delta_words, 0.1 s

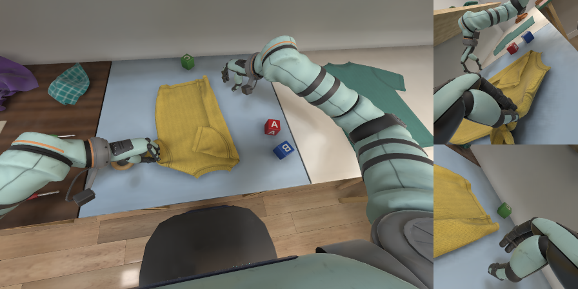R 62 371 398, -12 98 14, -61 -18 77, 30, tips 13 18 105, 17 60 105, 3 61 105. L -153 389 131, 26 96 4, -78 24 -58, 0, tips 13 -30 105, 18 -41 105, 5 -39 105. Base. Head -9 49. Camera 438, 4 91 41, 100 -5 0

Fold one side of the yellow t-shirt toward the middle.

R right 0 close 1t500500500m500500500 L left 6 down 14 near 5 ccw 2 tipright 2 open 1t504468484i497521489m499508495 B500500500
